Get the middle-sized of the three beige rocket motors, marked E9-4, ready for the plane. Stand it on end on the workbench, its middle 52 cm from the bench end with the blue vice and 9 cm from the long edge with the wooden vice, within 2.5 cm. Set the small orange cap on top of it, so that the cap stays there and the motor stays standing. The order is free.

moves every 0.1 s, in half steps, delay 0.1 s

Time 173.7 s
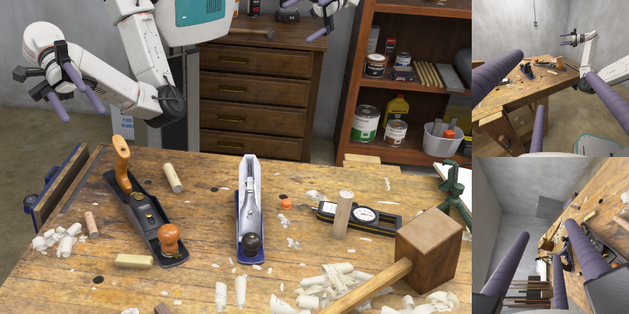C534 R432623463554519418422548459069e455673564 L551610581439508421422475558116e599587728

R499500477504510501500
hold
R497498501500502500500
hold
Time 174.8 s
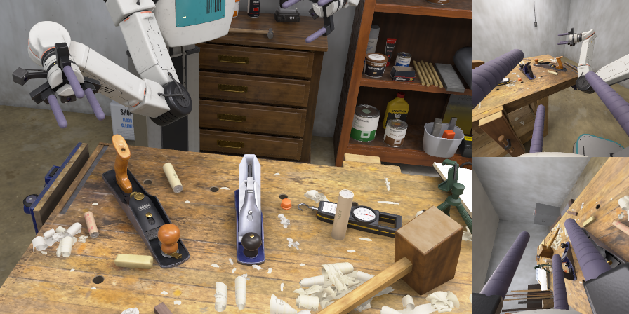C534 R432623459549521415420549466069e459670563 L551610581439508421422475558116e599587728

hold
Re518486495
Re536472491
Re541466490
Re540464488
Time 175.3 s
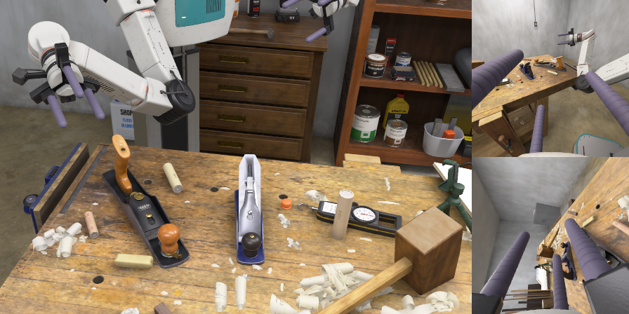C534 R432623459549521415420549465069e465665562 L550610581439508421422475558116e599587728

Re537462489
Re537462489
Re536460491
Re534458490
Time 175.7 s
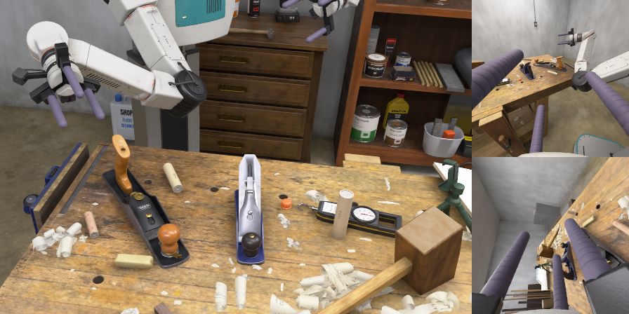C534 R432623459549520415420549465069e473657559 L551610581439508421422475558116e599587728

Re534456490
R497500501e531456490
Re528454491
Re528452491
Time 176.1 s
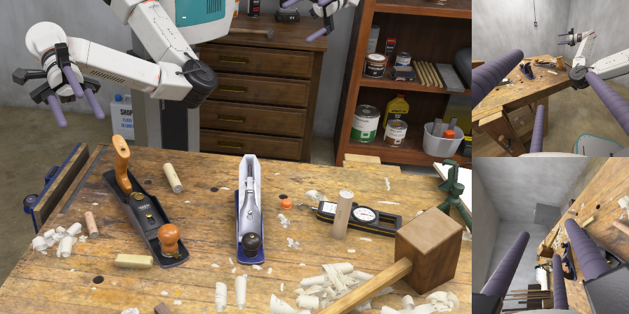C534 R432623459549520415420548465069e478650557 L551610581439508421422475558116e599587728

Re528448491
Re526450491
Re525448493
Re520448492
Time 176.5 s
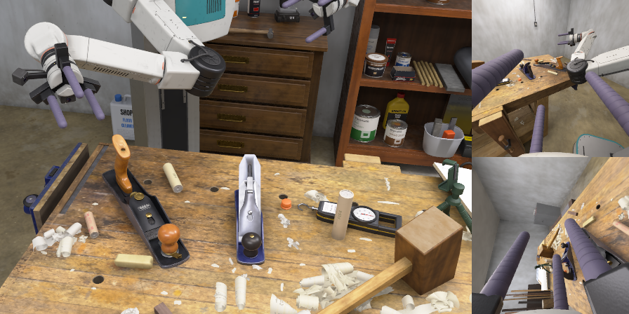C534 R433623459549520415420549465069e485636555 L551610581439508421422475558116e599587728

Re522444493
Re517444493
Re515444493
Re516440494
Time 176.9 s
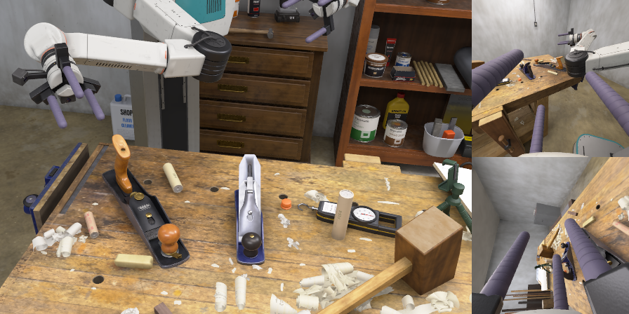C534 R432623459549520415420548465069e488625553 L551610581439508421422475558116e599587728

Re512440494
Re509440494
Re505440493
Re502438494
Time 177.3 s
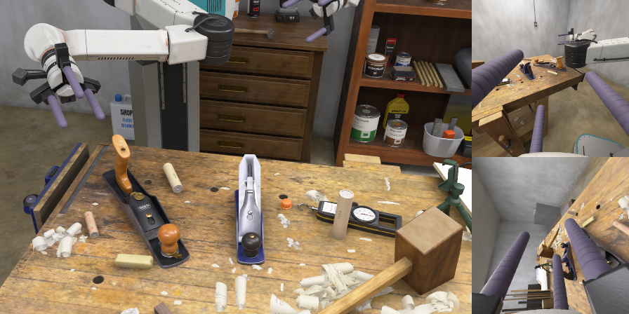C534 R433623459549520415420548465069e490612552 L551610581439508421422475558116e599587728

Re499436494
Re498432496 Le501498498
Re493430495
R496498502e491432496
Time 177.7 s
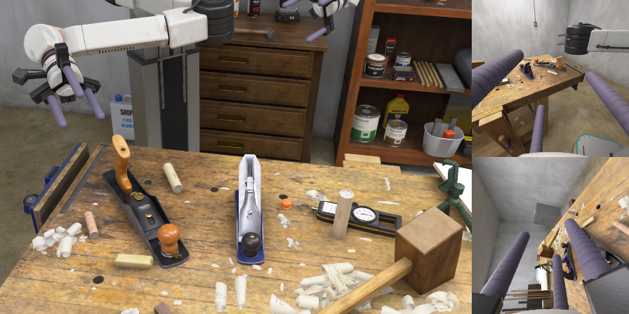C534 R432623459549520415420548465069e490597551 L551611581439508421422475558116e599588728

Re491432499
Re488434499
Re486436500
Re478432500
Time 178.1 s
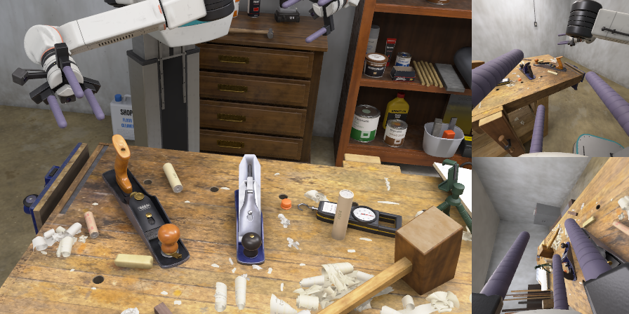C534 R432623459549520415420548465069e487583550 L551610581439508421422475558116e599587728

Re477434501
Re484456501
hold
hold
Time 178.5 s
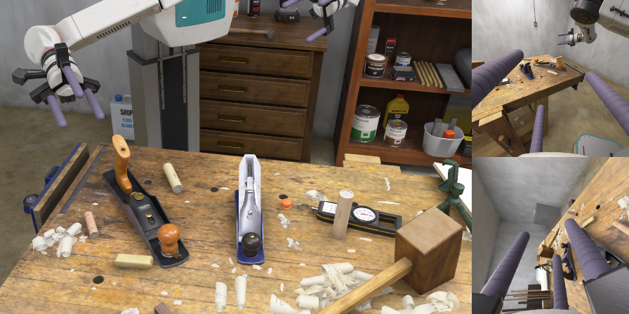C534 R432623459549520415420548465069e484573550 L551610581439508421422475558116e599587728

hold
hold
hold
R520506514503502499500
R545516524504502501495e536492542
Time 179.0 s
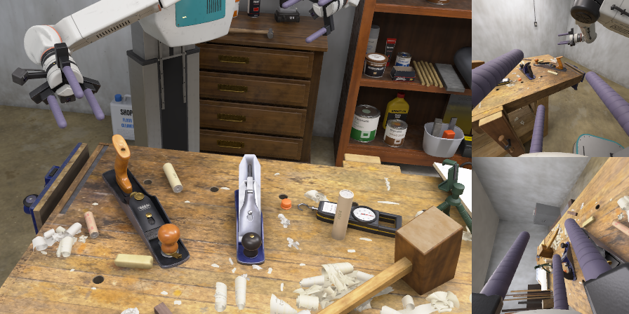C534 R433623459549521415419549466069e485573552 L550610581439508421422475558116e599587728

R567522537506502502500e536460561
R574524541508502503500e523430569
R547514527505502503500e500432546
R513504509e478446514
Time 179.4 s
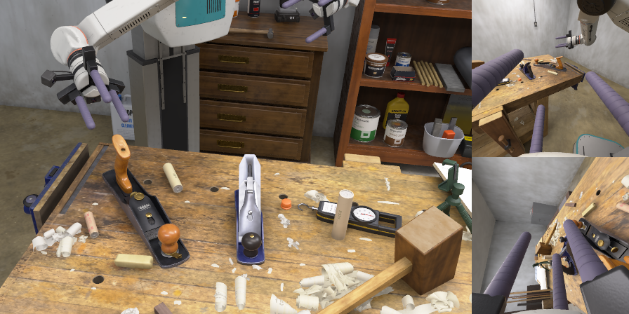C534 R447628467547525415418549469064e490561564 L551610581439508421422475558116e599587728

Re465450498
Re462452495
Re461454497
Re461456497
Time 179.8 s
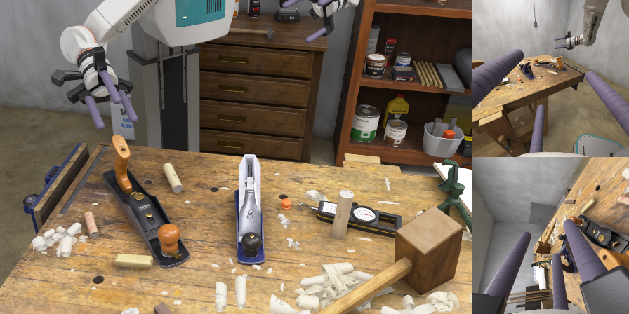C534 R448628467546526415418548470064e484553564 L550610581439508421422475558116e599587728

Re461458497
Re458460498
Re455462498
Re455464498
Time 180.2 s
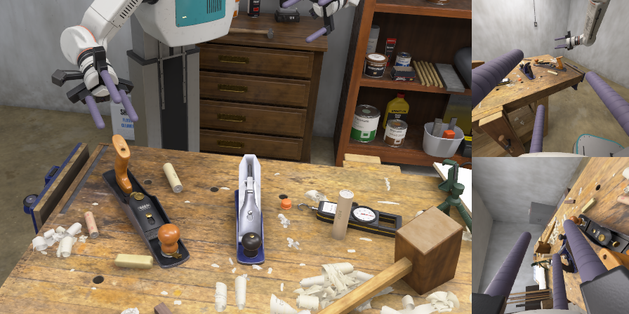C534 R448628467546526415418548470064e474543563 L551610582439508421422475558116e599587728

Re452464499
Re450466499
R499500502501500498496e450468499
R521508515504500501500e484480513
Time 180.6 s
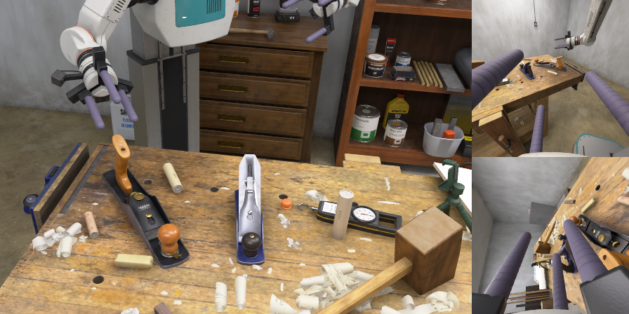C534 R448628467546526415418548470064e460534563 L551610581439508421422475558116e599587728

R558524533508502503492e535496534
R579540545511504505500e566510546
R580552550513504506496e545504536
R566566548514506507500e525502524
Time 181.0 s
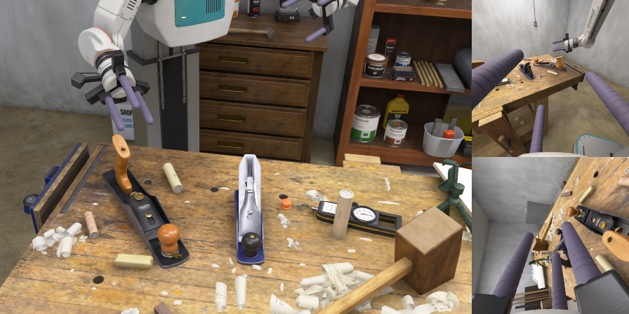C534 R458634473544532416416548474056e467534569 L550610581439508421422475558116e599587728

R550580544519508508495e509502508
R533590540522508510500e506510492
R521594536523506509497e519524484
R514588532520506509500e529534483
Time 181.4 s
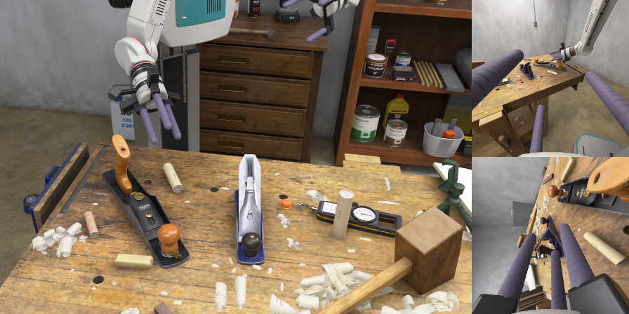C534 R471651483537545419412545485047e471535572 L551610582439508421422475558116e599587728

R511574527517506507500
R505552521512504504500
R501534513508502503500
R498516506
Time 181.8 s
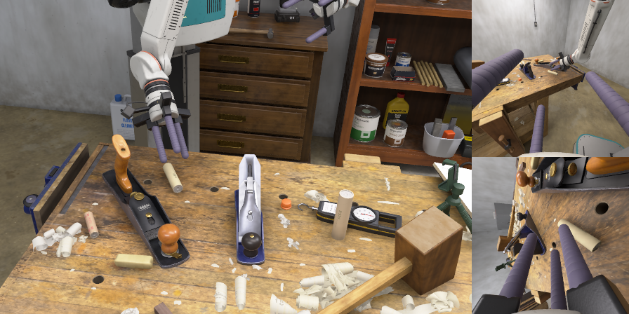C534 R474667489531557424409542494044e477541569 L551610581439508421422475558116e599587728

R498508503502500501500
R498504503502500501500
hold
hold
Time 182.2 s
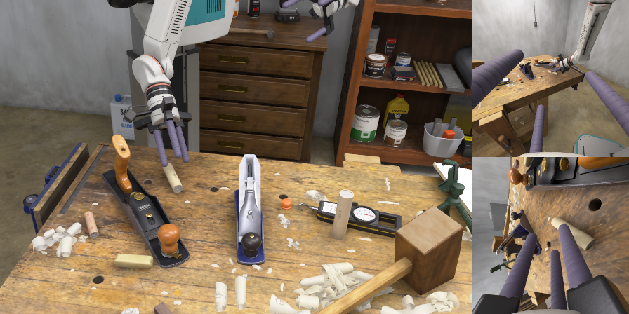C534 R474670490530559425409541495044e478543568 L551610581439508421422475558116e599587728

R497500498500500500503
R490512490
R485526487
R486534488500500500496e502532465
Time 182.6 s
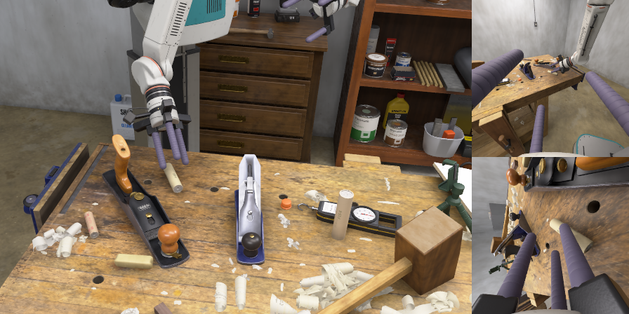C534 R472673488530559425409541495047e478546565 L551610582439508421422475558116e599587728

R493536493500500500495e504534469
R497528498
R498520499
hold
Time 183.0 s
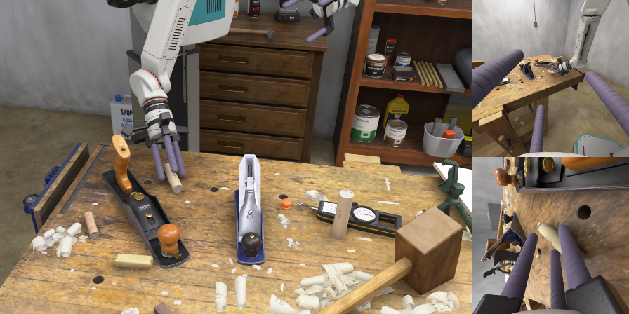C534 R472680487530559425409540495042e480551560 L551610581439508421422475558116e599587728

R497502501
R497500501500500500490
hold
hold
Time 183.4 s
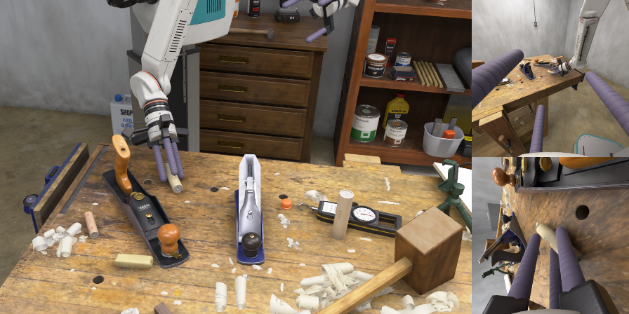C534 R472680487530559425409540495032e480552560 L551610581439508421422475558116e599587728

R497498501500500500489
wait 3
R497498501500500500492
hold
hold
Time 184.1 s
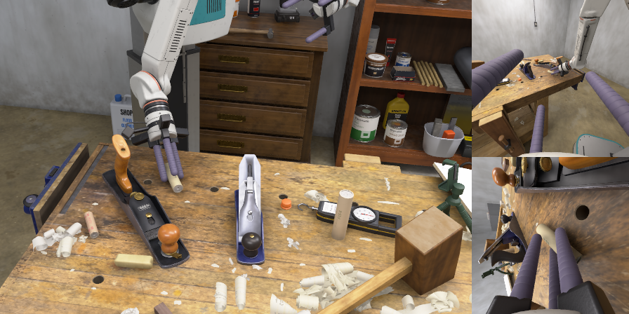C534 R472680487530559425408540495029e480552560 L551610581439508421422475558116e599587728

R497484501503506492500
R497466501505514486500
R498450503508520481500
R501442506512522479500e449432525
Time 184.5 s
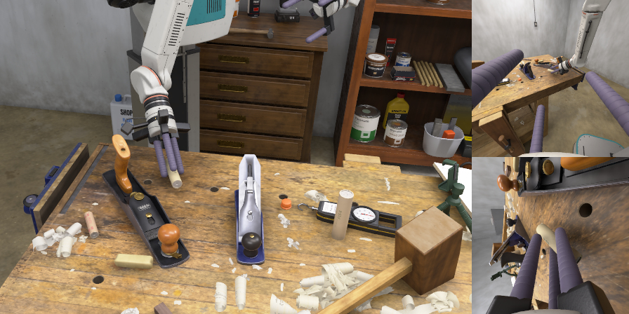C534 R472675487528559424411546503029e477548561 L551610581439508421422475558116e599587728

R515450510513524477500e454438531
R525462517512526476500e472456534
R526476518510526478500e482470526
R523486516512526476500e484480513
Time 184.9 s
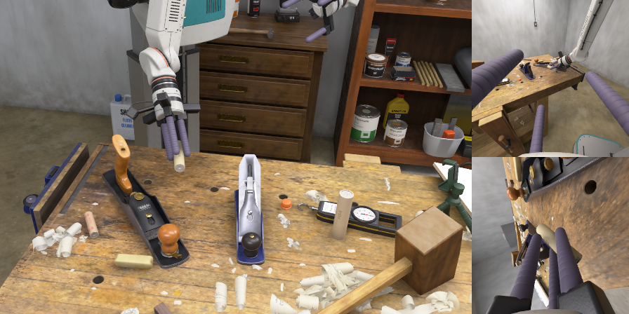C534 R476665489524561425423560524029e468535568 L550610582439508421422475558116e599587728

R521492515512524476500e484484509
R521492515512524476500
R523494516512526476500
R526494518512526476500
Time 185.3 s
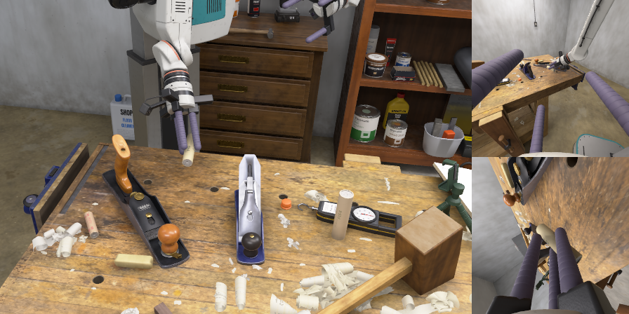C534 R482664493520564426444569545029e465530572 L551610581439508421422475558116e599587728

R531496522513524477500
R533498523513524477500
R531498522512526476500
R531498522512526476500e499496504
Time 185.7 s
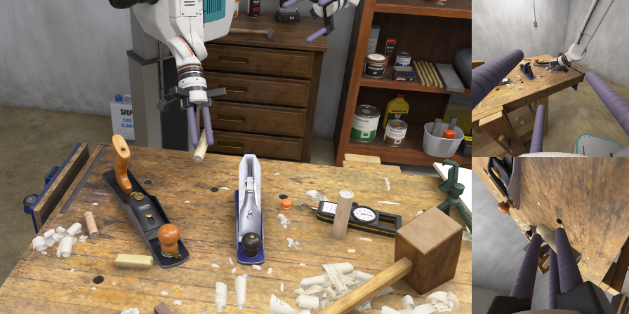C534 R489663498517568429467572561029e465528576 L551610581439508421422475558116e599587728

R532498520512526476500
R532496517512526476500
R533498516512524476500
R534498514512524476500
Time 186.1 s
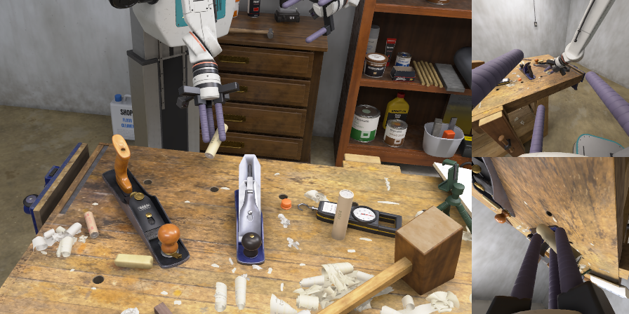C534 R496663502516571431490570570029e465527577 L551610581439508421422475558116e599587728

R534496511512526476500
R533496508512526476500
R534496504512524476500
R534498504512524476500e494506484
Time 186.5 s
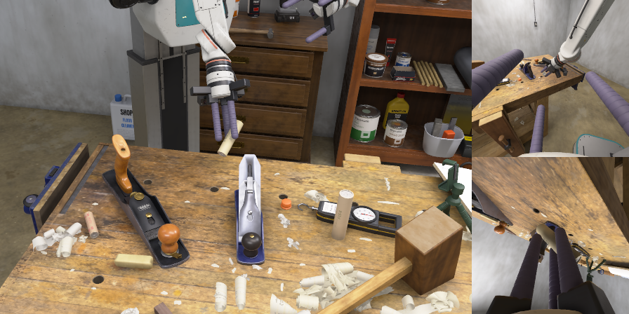C534 R504663504515574435517563576029e465527578 L551610582439508421422475558116e599587728

R533498501512526476500e495506482
R534498497512526476500
R533496494512524476500
R533496494512524476500
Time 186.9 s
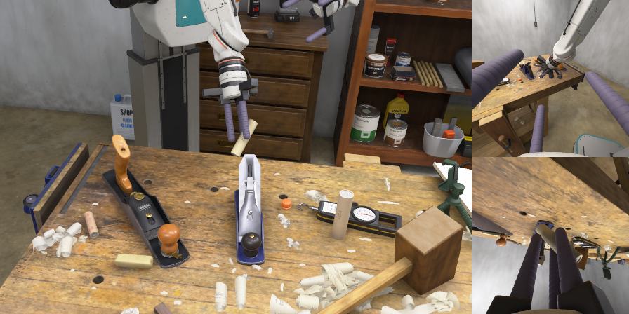C534 R512663504516577438542551575029e464528575 L551610581439508421422475558116e599587728

R536496491512526476500
R535496488512526476500
R535498488512524476500
R535496485512524476500
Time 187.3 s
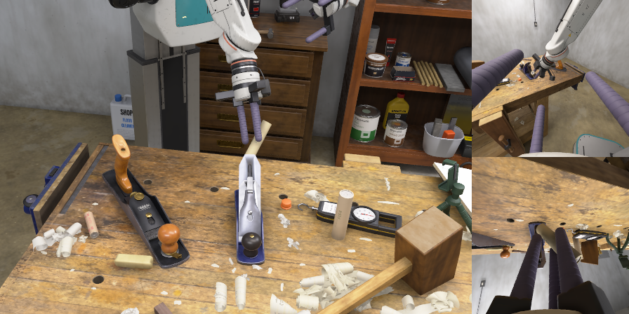C534 R522662501519580443566533567029e462531568 L551610581439508421422475558116e599587728

R534496482512526476500
R533496484513526475500
R534498487512524476500
R531498487512524476500
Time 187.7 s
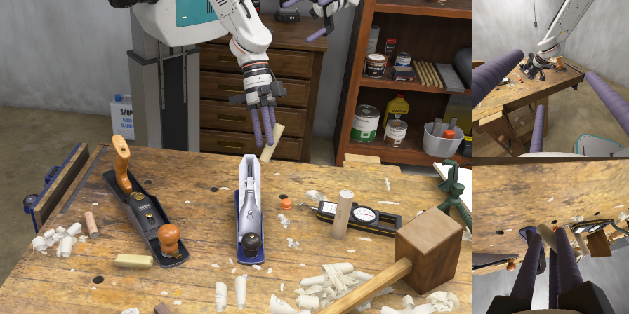C534 R530662498522581446583514555029e460534561 L551610581439508421422475558116e599587728

R528498488510526475500
R525500488510526475500
R521500490512524476500
R521504490512524476500
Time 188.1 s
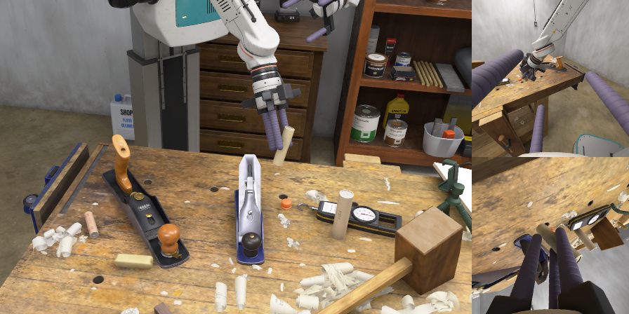C534 R536662495526582448592496540029e459537557 L551610581439508421422475558116e599587728

R525514488510524478500
R529526486509522480500
R520532492508520481500
R507534497507516483500
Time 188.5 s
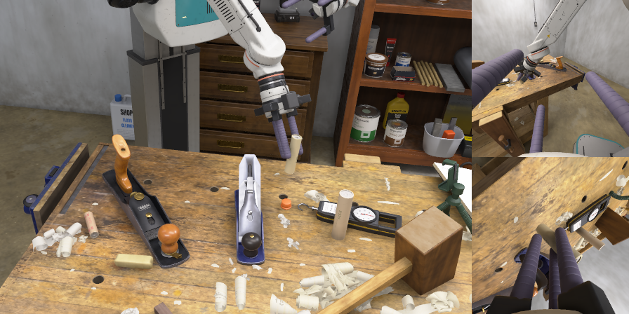C534 R542667493529582450595479522029e460543552 L551610581439508421422475558116e599587728

R499526502506512487500e509522487
R496516502503508492500
hold
R497500501
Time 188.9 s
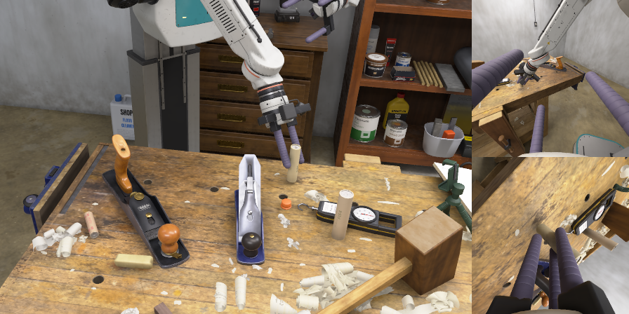C534 R542672493532581451595471513029e461547549 L551610581439508421422475558116e599587728

R497498501
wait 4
R496496499
hold
hold
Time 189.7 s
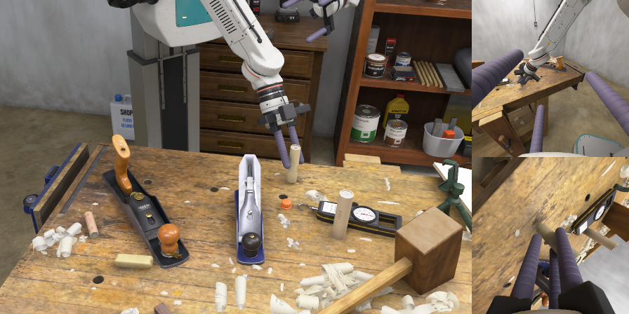C534 R542672492532581450595471513029e461547549 L551610581439508421422475558116e599587728

hold
R499504502
R498510503
R496512502
R497508501
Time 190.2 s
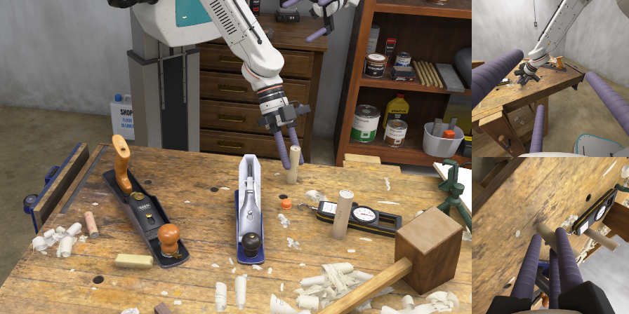C534 R542674493532581450595471513029e462548548 L551610581439508421422475558116e599587728

R497504501
hold
hold
R496502502503500499521
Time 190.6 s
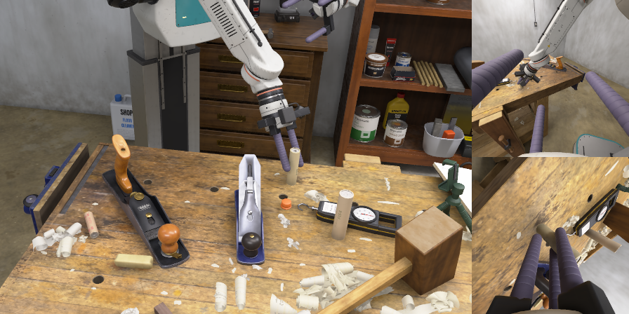C534 R542675493532581450595471513029e462548548 L551610582439508421422475558116e599587728

hold
hold
hold
hold
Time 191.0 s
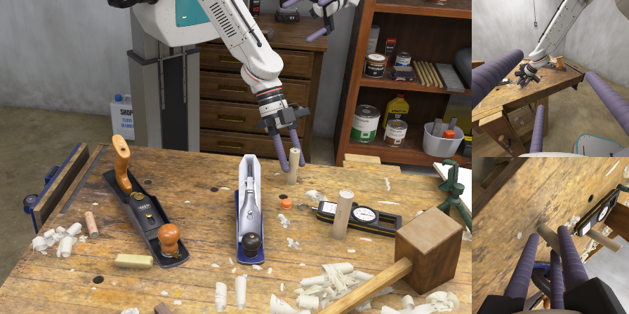C534 R542675493532581451595470513050e462549548 L551610581439508421422475558116e599587728

hold
hold
R497498501
hold
hold
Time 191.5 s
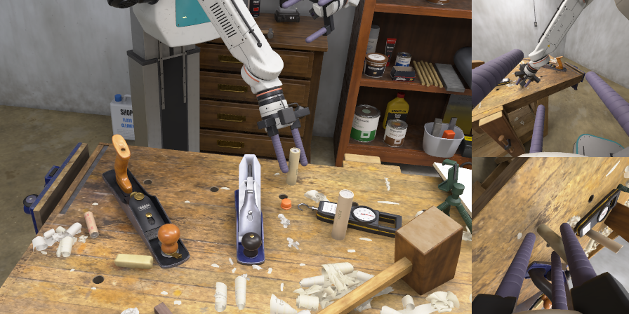C534 R542675493532581451595470513050e462549548 L551610581439508421422475558116e599587728

R489478512
R480456525498502499500
R472446522499506494500
R468452512501510491500
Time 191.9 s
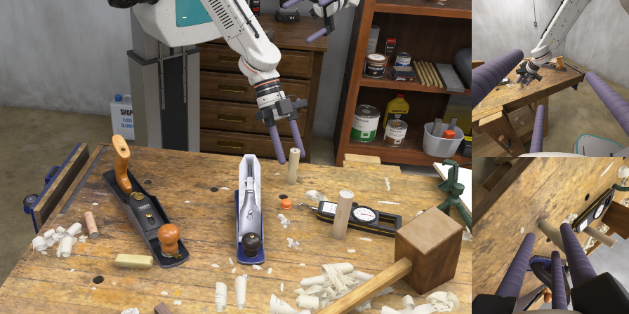C534 R539667496532580450594469511050e457542551 L551610582439508421422475558116e599587728

R475470497504516483500
R485488490504522476497
R490496486504524473500
R491496484503524471500
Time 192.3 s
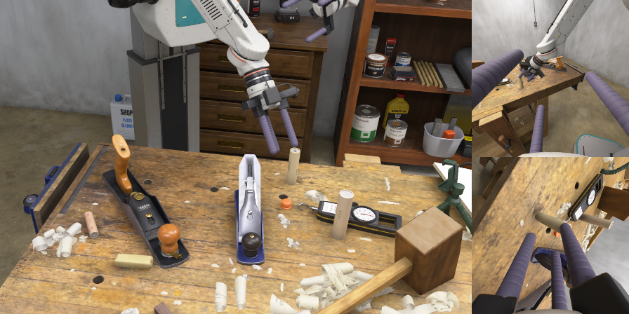C534 R536663495537576447589454496047e447542546 L551610581439508421422475558116e599587728

R491496482503524471500
R489496480502524472500
R488498479502524472500
R489500478502524472500
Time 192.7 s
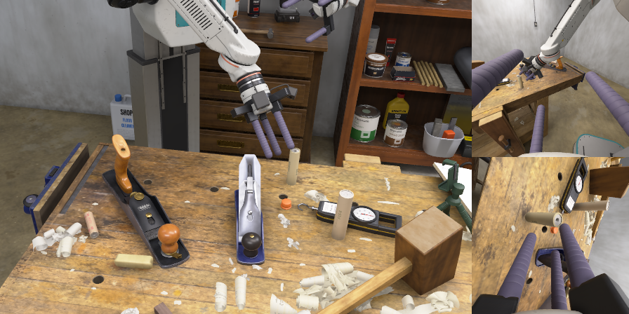C534 R534663490542569442574437479047e437550538 L551610582439508421422475558116e599587728

R489500478505524472497
R490500479505524472500
R492500480502526472500
R491502482502526472500
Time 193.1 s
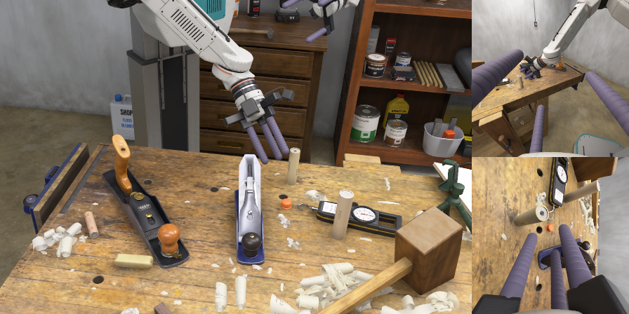C534 R532663485544562436554424464044e430558531 L551610581439508421422475558116e599587728

R493502483502524472500
R493504483503522475500
R497516473503516482500
R501526464501508488500
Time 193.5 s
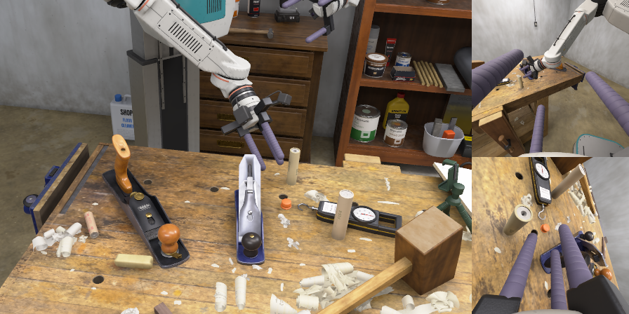C534 R531665482544557430535418455044e428564528 L551610581439508421422475558116e599587728

R503526471500504493500
R504518483499504497500
R502510494498502499500
R501502498
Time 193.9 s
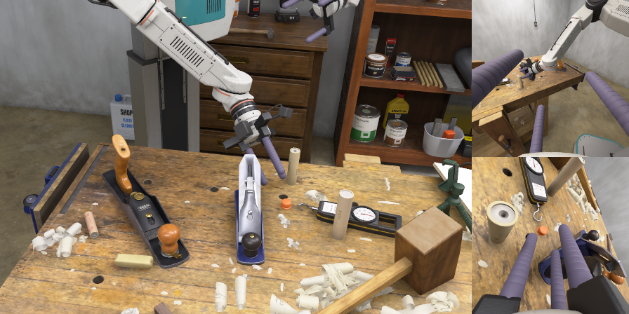C534 R533670476544555429529416454044e430570526 L551610581439508421422475558116e599587728

hold
hold
hold
R511508484501500498500
R526518467501498498497
